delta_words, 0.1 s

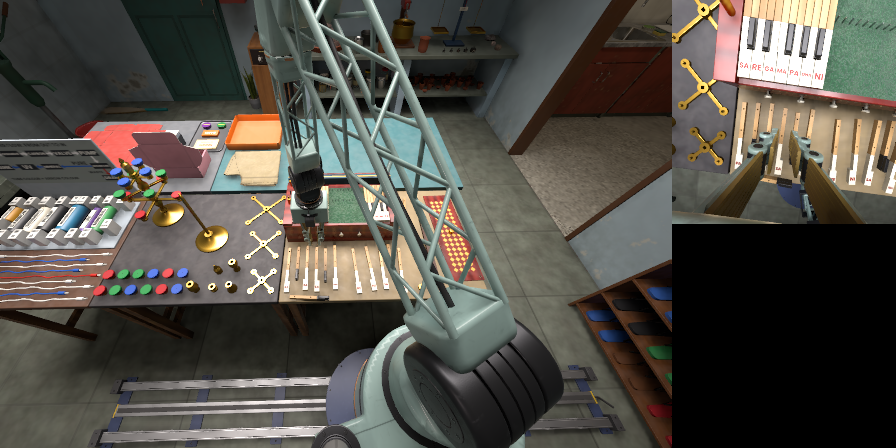R -85 841 534, 0 100 0, 100 0 3, 22. Base. Camera 1000, 0 81 59, 100 0 0

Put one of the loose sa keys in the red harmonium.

R left 2 down 56 near 2 tipaway 0 B500500500
